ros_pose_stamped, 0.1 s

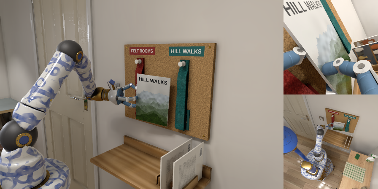R 564 -81 325, 38 -92 -3, -45 -16 -88, 44, tips 0 -41 147, -5 -3 132, -37 21 148. Base. Camera -174 -738 554, 74 64 -21, 65 -76 0
pose: {position: {x: 0.5638, y: -0.0807, z: 0.3253}, orientation: {x: 0.308, y: -0.646, z: 0.697, w: 0.036}}
gripper: {position: 0.0436}
thumb: {thumb_x: 0.0000, thumb_y: -0.0409, thumb_z: 0.1473}
index: {index_x: -0.0054, index_y: -0.0026, index_z: 0.1315}
middle: {middle_x: -0.0369, middle_y: 0.0211, middle_z: 0.1475}
base: {forward: 0.0000, left: 0.0000, turn_left: 0.000}

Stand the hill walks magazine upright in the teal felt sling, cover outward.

pose: {position: {x: 0.5727, y: -0.0811, z: 0.3263}, orientation: {x: 0.321, y: -0.634, z: 0.703, w: 0.035}}
gripper: {position: 0.0434}
thumb: {thumb_x: 0.0000, thumb_y: -0.0360, thumb_z: 0.1468}
index: {index_x: -0.0148, index_y: -0.0091, index_z: 0.1219}
middle: {middle_x: -0.0269, middle_y: 0.0233, middle_z: 0.1459}
base: {forward: 0.0001, left: 0.0000, turn_left: 0.000}
